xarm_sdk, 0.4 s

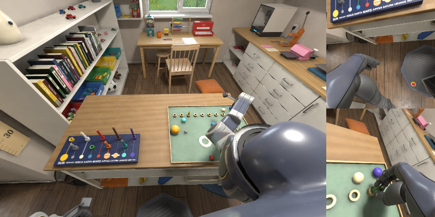R 395 -741 60, 0 0 -100, 44 -90 0, 4, tips 15 38 125, 24 58 126, 6 55 126, -10 41 64, -21 39 58. L 187 213 136, -52 -9 -85, -84 -14 53, 96, tips 15 12 123, 21 -106 124, 4 -106 125, -13 -107 122, -28 -104 102. Base. Head -26 48. Camera 103 -37 729, 60 -30 -74, -45 -90 0
right.set_servo_cartesian([395.2, -741.0, 59.8, -179.8, 0.0, 25.8])
right.set_gripper_position(33)
right.move_thumb(15.3, 37.8, 124.6)
right.move_index(24.2, 58.0, 125.5)
right.move_middle(5.9, 55.2, 125.8)
right.move_ring(-10.0, 40.6, 63.5)
right.move_little(-21.3, 38.9, 57.7)
left.set_servo_cartesian([187.3, 212.9, 135.8, 148.0, -0.1, -80.1])
left.set_gripper_position(850)
left.move_thumb(15.0, 12.0, 123.1)
left.move_index(21.1, -105.7, 124.2)
left.move_middle(4.0, -106.2, 125.3)
left.move_ring(-12.5, -106.9, 121.5)
left.move_little(-28.1, -104.4, 102.2)
base.move(0.0, 0.0, 0.0)
head.move(-26.4, 48.0)

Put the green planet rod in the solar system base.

right.set_servo_cartesian([395.7, -740.8, 108.5, -179.9, 0.0, 25.9])
right.set_gripper_position(0)
right.move_thumb(15.3, 43.1, 123.2)
right.move_index(23.1, 54.7, 124.5)
right.move_middle(5.8, 52.9, 124.7)
right.move_ring(-10.0, 40.6, 61.3)
right.move_little(-21.3, 39.9, 56.2)
left.set_servo_cartesian([187.2, 213.0, 135.8, 148.1, -0.1, -80.1])
head.move(-26.4, 47.9)
